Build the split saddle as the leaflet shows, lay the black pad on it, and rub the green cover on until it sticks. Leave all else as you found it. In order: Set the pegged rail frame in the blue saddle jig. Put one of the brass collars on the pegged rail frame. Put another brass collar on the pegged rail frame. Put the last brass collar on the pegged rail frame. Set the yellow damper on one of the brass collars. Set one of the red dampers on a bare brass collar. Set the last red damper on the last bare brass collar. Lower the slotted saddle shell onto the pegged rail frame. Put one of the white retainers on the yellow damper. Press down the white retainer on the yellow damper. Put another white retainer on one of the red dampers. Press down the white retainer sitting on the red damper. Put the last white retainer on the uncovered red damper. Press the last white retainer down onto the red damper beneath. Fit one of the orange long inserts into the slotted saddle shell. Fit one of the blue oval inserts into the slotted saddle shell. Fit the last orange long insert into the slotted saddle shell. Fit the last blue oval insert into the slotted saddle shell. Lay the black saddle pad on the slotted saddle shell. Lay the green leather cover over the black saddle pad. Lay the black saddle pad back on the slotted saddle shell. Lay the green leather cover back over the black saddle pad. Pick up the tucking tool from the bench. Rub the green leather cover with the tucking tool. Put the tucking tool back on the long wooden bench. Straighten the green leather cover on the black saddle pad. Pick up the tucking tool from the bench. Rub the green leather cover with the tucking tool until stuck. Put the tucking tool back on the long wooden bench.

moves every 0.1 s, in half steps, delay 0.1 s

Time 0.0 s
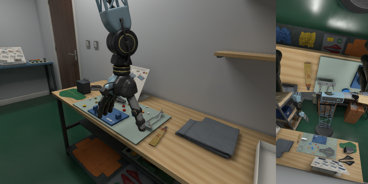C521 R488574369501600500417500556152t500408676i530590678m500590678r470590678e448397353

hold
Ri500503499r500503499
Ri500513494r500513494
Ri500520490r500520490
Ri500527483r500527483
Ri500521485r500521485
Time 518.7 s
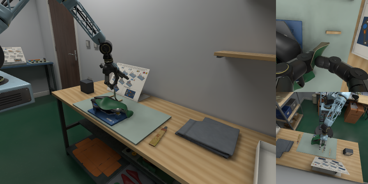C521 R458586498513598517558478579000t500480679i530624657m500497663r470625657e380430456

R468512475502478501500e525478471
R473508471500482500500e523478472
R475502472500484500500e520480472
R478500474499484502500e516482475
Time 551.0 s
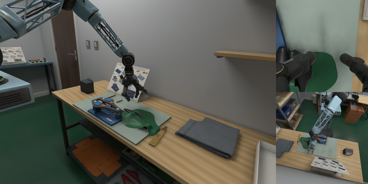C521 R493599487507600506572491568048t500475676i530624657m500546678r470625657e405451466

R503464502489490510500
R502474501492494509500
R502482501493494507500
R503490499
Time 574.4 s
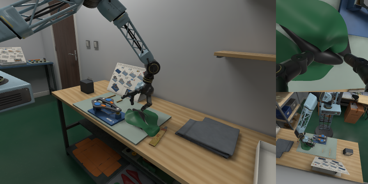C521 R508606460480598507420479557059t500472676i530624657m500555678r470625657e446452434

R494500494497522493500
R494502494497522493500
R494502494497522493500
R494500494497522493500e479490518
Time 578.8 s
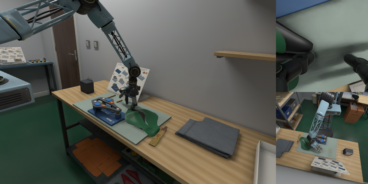C521 R493619488494599511452487587057t500474675i530624657m500555678r470625657e432458454

R519502486t500488503e511504493
R521504485500502500500t500487503e513508494
R525504487500506500500e513508494
R528504489500508500500t500488502e515510495
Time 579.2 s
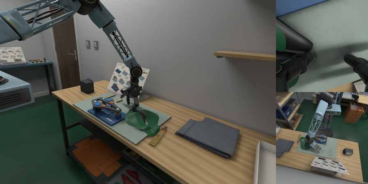C521 R496618485494599511453487587060t500471676i530624657m500555678r470625657e433459453

R530506490500508500500t500490501e515512495
R533506493500506500500t500493500e514516497
R532506494502506501500t500496500e514516497
R528506497502506501500t500499500
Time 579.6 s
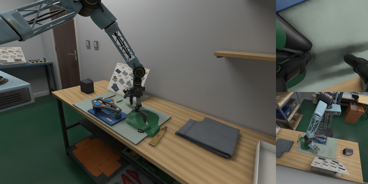C521 R502618484494599511458488590063t500468676i530624657m500555678r470625657e435462452

R527504498501506498500t500502500
R524504499501506498500t500504501
R522504500t500505501
R519502500500504500500t500504502
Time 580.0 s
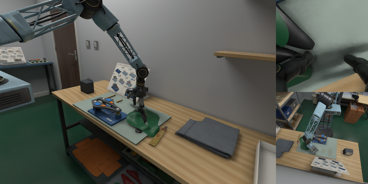C521 R507619484495599512463487592058t500473675i530624657m500555678r470625657e437464452

R514502500t500500502
R510502499502502501500t500495502
R507504500t500490502
Rt500485501
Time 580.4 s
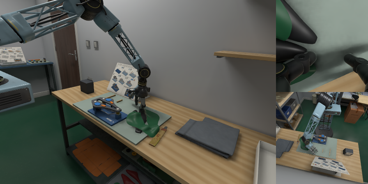C521 R509618484495599512465487593055t500476676i530624657m500555678r470625657e438465452

Rt500482500
Rt500483500
Rt500484500
R502504497t500490501
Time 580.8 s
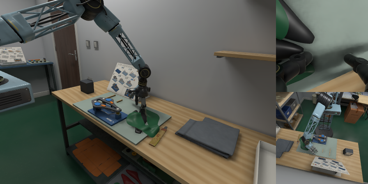C521 R510618484495599512464487592065t500467675i530624657m500555678r470625657e438465452

Rt500497502
Rt500505503
Rt500506503
R500506500500500500500
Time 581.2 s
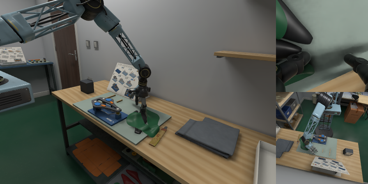C521 R510618484495599512464487593064t500467676i530624657m500555678r470625657e438465452

R499502502
R498494506
R498486506502500501500
R498476503503502499500
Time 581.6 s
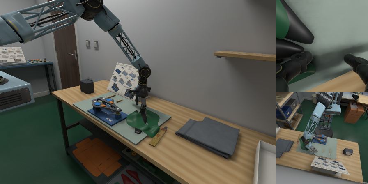C521 R510617484495599512465487593062t500470678i530624657m500555678r470625657e437464452

R497470498500504500500
R498466489498506499500
R499468476494510498500
R500468460492512497500
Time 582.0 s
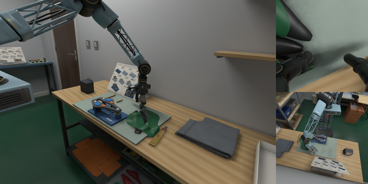C521 R509611483496599511468488594061t500470678i530624657m500555678r470625657e434458451

R500470448489514498500e474478507
R499476438489516498500
R499484438489516498500
R499490435491514499500
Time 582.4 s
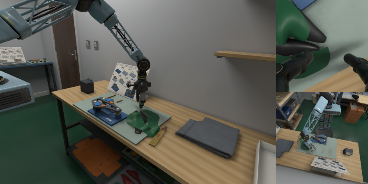C521 R509605471499600505479495598061t500470678i530624657m500555678r470625657e430453451

R498496440493510500500
R499500445494508498500
R499502452496506500500
R497502460497506501500e501498498
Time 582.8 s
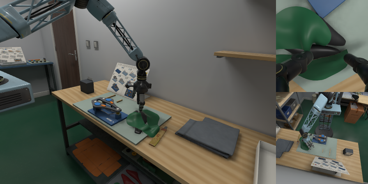C521 R509605458500600501486499599061t500470678i530624657m500555678r470625657e430451449

R500502467497504501500
R498502473497504501500
R498502480
hold
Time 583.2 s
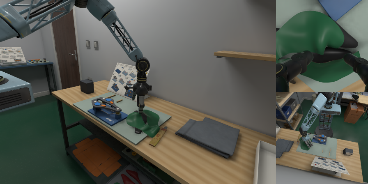C521 R509605451500600499489501599061t500470678i530624657m500555678r470625657e431450448

hold
hold
hold
Rt500498499m500486500
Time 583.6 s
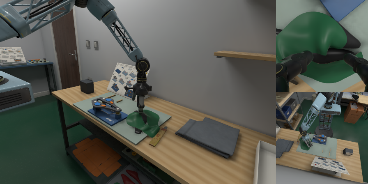C521 R508605451500600499489501599061t500470678i530624657m500555678r470625657e431450448

Rt500499499
Rm500487500
Rt500500499m500488500
Rm500489500
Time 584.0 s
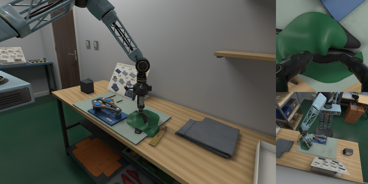C521 R508605451500600499489501599048t500469677i530624657m500541678r470625657e431450448

hold
hold
hold
hold
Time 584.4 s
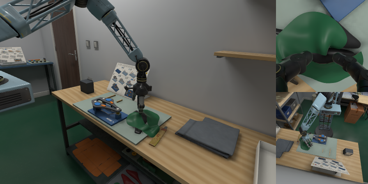C521 R509605451500600499489501599038t500469676i530624657m500531678r470625657e431450448

R502506501
R501512503498498499500
R501518503
R500522504498498499500
R498524503497498498500
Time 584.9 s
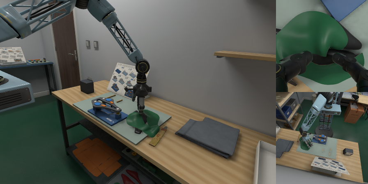C521 R509608451500600498488502599038t500469676i530624657m500531678r470625657e432453449

R498522503
R499518502497500501500
R501512498
R501508498
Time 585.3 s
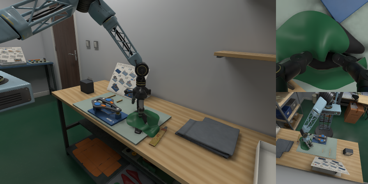C521 R509612452500600496488504599038t500469676i530624657m500531678r470625657e432456452

R500502500
hold
hold
R496504500
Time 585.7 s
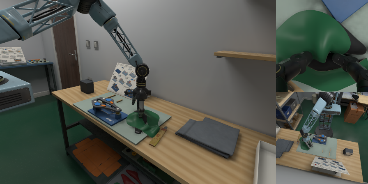C521 R509613452500600496488504599038t500469676i530624657m500531678r470625657e433456452

R492508497
R494506498
R497504501
hold
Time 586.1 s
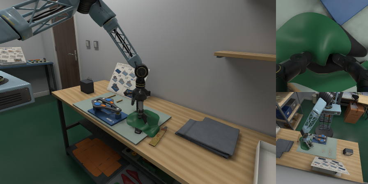C521 R507614452500600496488504599038t500469676i530624657m500531678r470625657e433457452

hold
hold
Rt500512500m500493502
hold
Rm500492501
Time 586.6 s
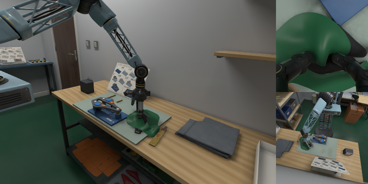C521 R507614452500600496488504599028t500477676i530624657m500528680r470625657e433457452

Rm500490499
R499502497m500489499
Rm500489498
Rm500491498
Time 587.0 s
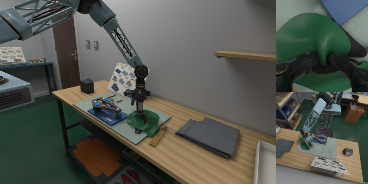C521 R507614452500600496488504599012t500481676i530624657m500517679r470625657e433457452

hold
hold
Rt500506500m500489495
Rm500485493
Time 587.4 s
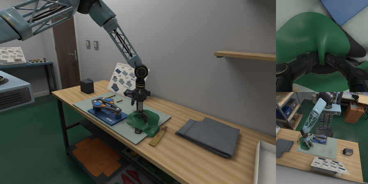C521 R507614452500600496488504599005t500482676i530624657m500511677r470625657e433457452

Rm500486493
Rm500488494
Rm500489494
hold
Rm500489494
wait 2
R501500498503508499500
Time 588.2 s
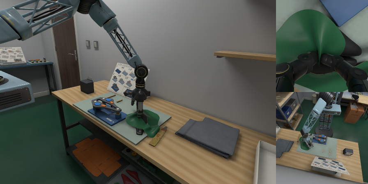C521 R507614452500600496488504599000t500482678i530624657m500506675r470625657e433457452

R501500498507516500500m500489494
R501498498509520501500
R501498498509520501500e509494486
R501498498507516500500
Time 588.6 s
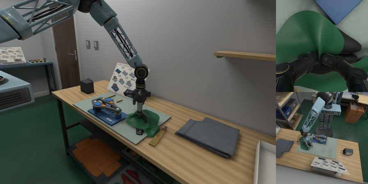C521 R508614452500600501501499600000t500482678i530624657m500506675r470625657e435455449

R501498498506508499500
hold
R500500500502500501500
hold
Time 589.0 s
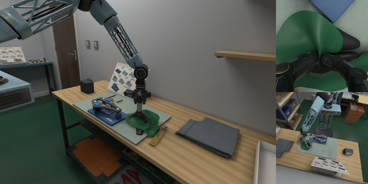C521 R508614452500600504505496600000t500482678i530624657m500505675r470625657e436454447

hold
Ri500499501
Ri500486510
Ri500486511
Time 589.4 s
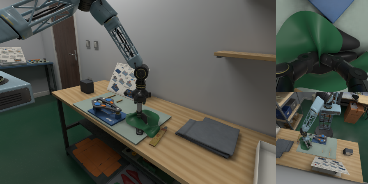C521 R508614452500600504505496600000t500482678i530620660m500505675r470625657e436455447

Ri500485510
Ri500484509
Ri500485508
Ri500486507
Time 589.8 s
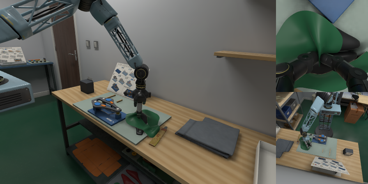C521 R508614452500600504505496600000t500482678i530600673m500505675r470625657e436455447

Ri500489504
Ri500492503
Ri500494501
Ri500497501
hold
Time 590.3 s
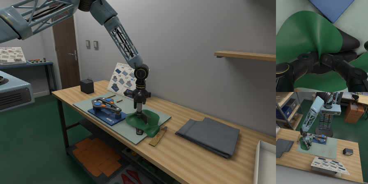C521 R508614452500600504505496600000t500482678i530587678m500505675r470625657e436455447

hold
Ri500494501
Ri500488503
Ri500488503
Ri500489502
Ri500492501
